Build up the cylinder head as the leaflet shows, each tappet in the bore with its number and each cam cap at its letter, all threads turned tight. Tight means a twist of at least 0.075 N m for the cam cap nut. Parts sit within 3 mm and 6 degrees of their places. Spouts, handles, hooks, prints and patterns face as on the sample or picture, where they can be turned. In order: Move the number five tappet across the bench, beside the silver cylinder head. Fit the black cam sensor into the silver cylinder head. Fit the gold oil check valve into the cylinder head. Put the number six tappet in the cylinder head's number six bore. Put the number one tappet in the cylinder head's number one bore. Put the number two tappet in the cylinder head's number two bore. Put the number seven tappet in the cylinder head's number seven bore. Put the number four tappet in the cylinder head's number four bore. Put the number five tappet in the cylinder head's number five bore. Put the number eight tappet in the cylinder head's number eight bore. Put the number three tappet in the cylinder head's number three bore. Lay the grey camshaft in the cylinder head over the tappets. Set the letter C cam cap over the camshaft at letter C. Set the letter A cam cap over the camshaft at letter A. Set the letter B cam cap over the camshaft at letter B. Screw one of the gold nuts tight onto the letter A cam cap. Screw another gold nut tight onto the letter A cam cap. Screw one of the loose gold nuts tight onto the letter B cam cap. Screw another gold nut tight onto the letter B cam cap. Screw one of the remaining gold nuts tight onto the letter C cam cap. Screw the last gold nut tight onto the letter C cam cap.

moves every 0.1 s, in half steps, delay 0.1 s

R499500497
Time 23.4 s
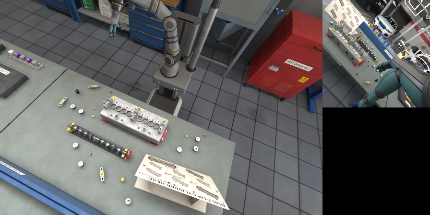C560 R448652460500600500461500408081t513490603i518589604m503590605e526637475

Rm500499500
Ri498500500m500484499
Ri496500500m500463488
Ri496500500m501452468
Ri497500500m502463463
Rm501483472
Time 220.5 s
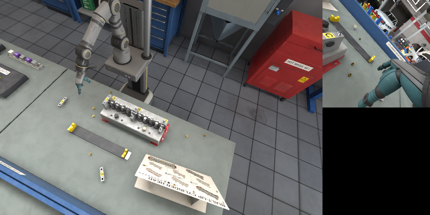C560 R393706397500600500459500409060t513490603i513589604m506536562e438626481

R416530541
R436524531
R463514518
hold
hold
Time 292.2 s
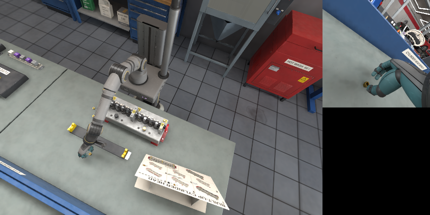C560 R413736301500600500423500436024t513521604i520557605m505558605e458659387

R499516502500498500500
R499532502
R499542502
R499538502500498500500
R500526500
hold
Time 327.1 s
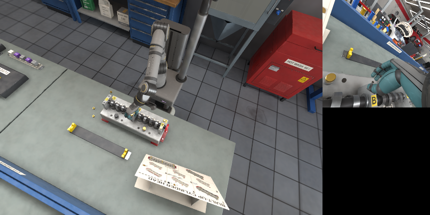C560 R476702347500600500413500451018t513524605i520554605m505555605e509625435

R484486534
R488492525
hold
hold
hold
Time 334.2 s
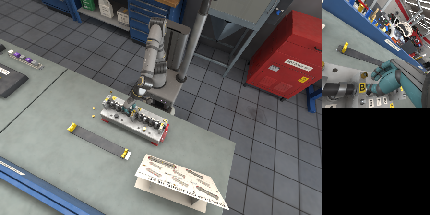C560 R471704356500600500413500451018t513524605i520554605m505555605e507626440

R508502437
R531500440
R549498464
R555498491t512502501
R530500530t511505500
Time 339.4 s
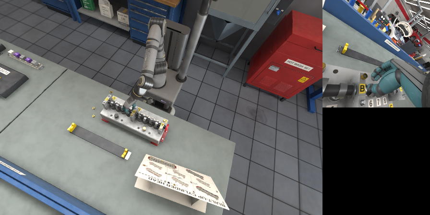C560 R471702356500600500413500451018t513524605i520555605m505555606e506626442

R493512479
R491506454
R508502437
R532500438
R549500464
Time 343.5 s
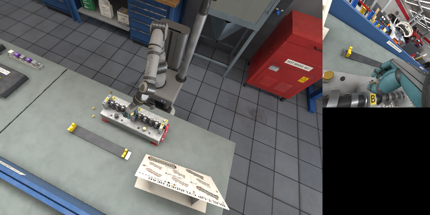C560 R475704347500600500413500451022t513524605i520555605m504562607e508625433

R491478524
R485480535m500498500
R485486535
R490492526
hold
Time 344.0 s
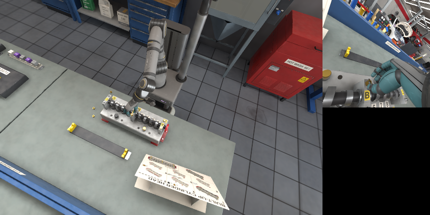C560 R474700352500600500413500451018t513524605i520555605m505555606e506626441

hold
hold
R491504505
R485510513e490502511
R484516519
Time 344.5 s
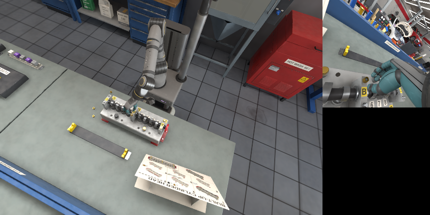C560 R472700354500600500413500451018t513524605i520555605m505554606e505626442

R488520516
R493520510
R494518499
R492512476
R491506454
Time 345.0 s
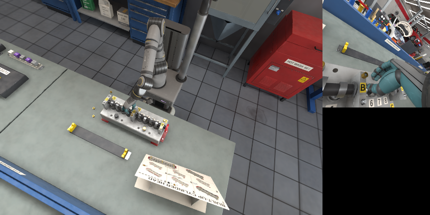C560 R471704355500600500413500451018t513524605i520555605m505554606e505626441

R508502437
R531500440
R551500458
R562500477t512503501
R551500496t514506500
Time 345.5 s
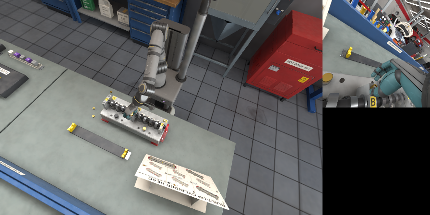C560 R475704346500600500413500451021t507521605i520555605m505554606e509625432

R531500513t504502500
R513498519t500500499
R501500521t498500500
R491500518
R485500517t499500500
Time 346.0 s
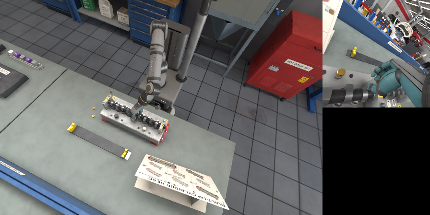C560 R481704349500600500413500451018t513524604i520555605m505554606e507625435

R482500514
R478500514
R475500515m499501500
R472500516m499502500
R472500513
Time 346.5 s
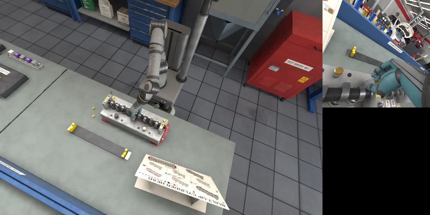C560 R479705349500600499414500449016t513524604i520555605m507551605e507626437

R470500512m498505500
R469498509m497506501
R468498511m497508502
R470498512m497510503
Rm497512503
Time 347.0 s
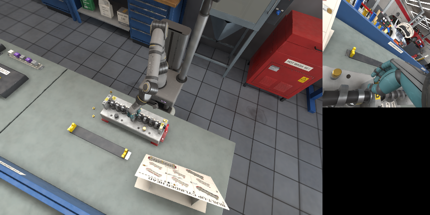C560 R478705348501600499414500449014t513524604i520555605m506547603e507626436

Rm498514504
Rm497516504
Rm497518504
R480500515m496513502
R500498487m500498500
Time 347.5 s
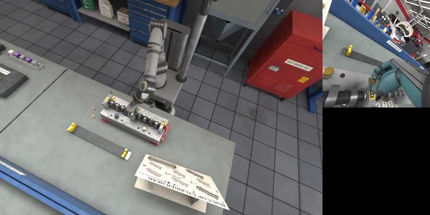C560 R474705351500600500413500451022t513524604i520555605m503562606e507626436

R504498469m502492499
R502492472m503491499
R503486484
R499480506
R493478523
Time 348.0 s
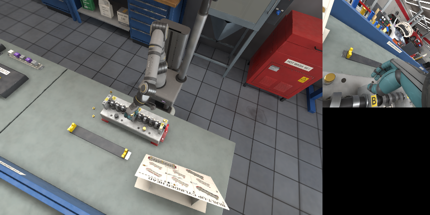C560 R475703347500600500413500451018t513524604i520555605m506555606e508625433

R485480535
R485484535
R488492525
R494496513
hold
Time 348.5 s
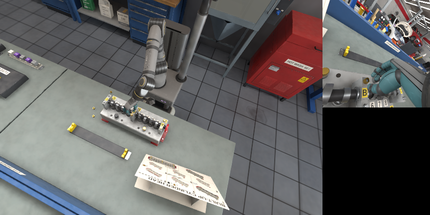C560 R473700353500600500413500451018t513524604i520555605m506555606e505626441

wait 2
R493504505
R487510514e489502510
R484516519
R488520516
R491520509
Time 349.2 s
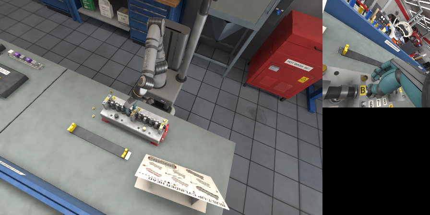C560 R472701355500600500413500451018t513524604i520555605m506555606e504626443

R494518499
R491512478
R491506454
R508502437
R532500438
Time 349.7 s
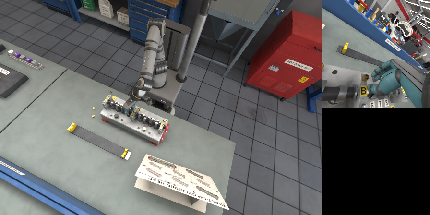C560 R470704351500600500413500451018t513524604i520555605m506555606e507625435

R551500458
R562500477t512502501
R553500497t515505501
R531500513t504502500
R513498519t500501500
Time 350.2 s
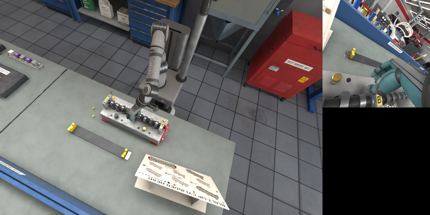C560 R480705346499600500413500451019t514524605i520555605m506555606e508625433

R502500519t498500500
R491500518
R485500517
R481500515
R478500514m499500500
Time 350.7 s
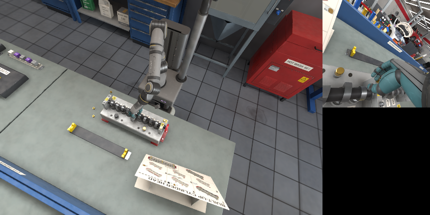C560 R480704349500600500413500451018t513524605i520555605m506555605e507625436

R476500513
R473500514
R472500513
R470500512
R469500509m498505501
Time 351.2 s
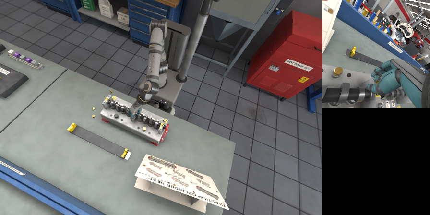C560 R479705349500600499414500449016t513524605i520555605m507550604e506626437

R468498511m498507501
R470498512m497509502
Rm497512503
Rm497510502
Rm499501500
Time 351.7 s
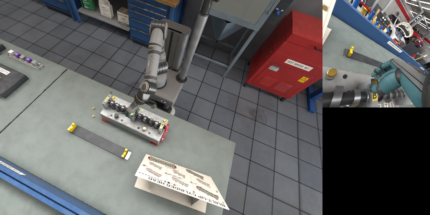C560 R475705350500600500413500451019t513524605i520555605m505557606e506625436

Rm501497499
Rm501495499
hold
R499500493m501498500
R500500478
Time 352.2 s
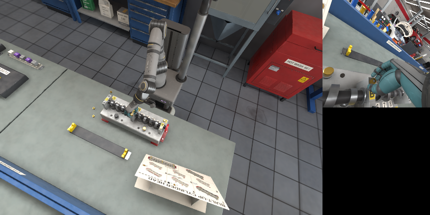C560 R475704350500600500413500451018t513524605i520555605m505555605e507625436

R500496471
R504488478
R503482495
R497478516
R488480530
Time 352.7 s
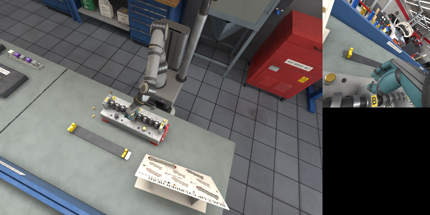C560 R476702347500600500413500451018t513524605i520555605m506555605e507625434

R484482537
R487488531
hold
R495498506
hold
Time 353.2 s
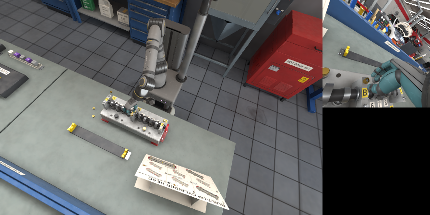C560 R473700353500600500413500451018t513524605i520555605m506555605e505626441

hold
hold
R492504507
R489510514e489504513
R485516517
R488518516
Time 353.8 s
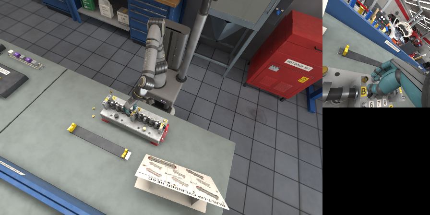C560 R472701354500600500413500451018t513524605i520555605m506555605e503626443

R491520509
R495518502
R491512478
R491506454
R508502437
